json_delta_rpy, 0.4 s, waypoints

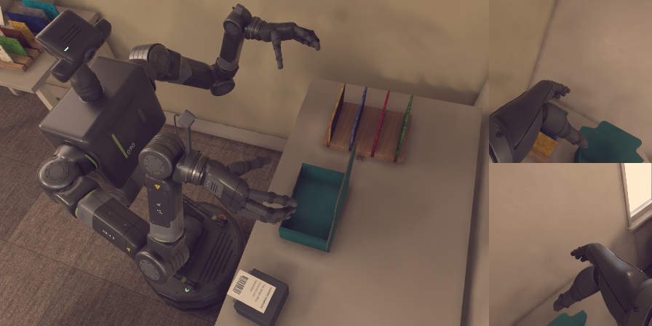R 566 -128 523, 69 59 -42, 68 -72 12, 96, tips 15 -12 123, 21 106 124, 4 106 125, -13 107 122, -28 104 102. L 439 361 380, 70 -62 -35, -71 -65 -27, 96, tips 15 12 123, 21 -106 124, 4 -106 125, -13 -107 122, -28 -104 102. Base. Camera 735 -474 1174, -31 46 -83, 91 39 -12

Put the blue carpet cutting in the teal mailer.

{"right": {"position": {"x": -0.6, "y": -0.6, "z": 0.5}, "rotation": {"roll": 0.0, "pitch": -0.1, "yaw": 0.0}}, "left": {"position": {"x": -0.4, "y": -0.7, "z": 0.3}, "rotation": {"roll": 0.1, "pitch": -0.1, "yaw": 0.0}}, "base": {"forward": 41.4, "left": 65.9, "turn_left": 1.7}}
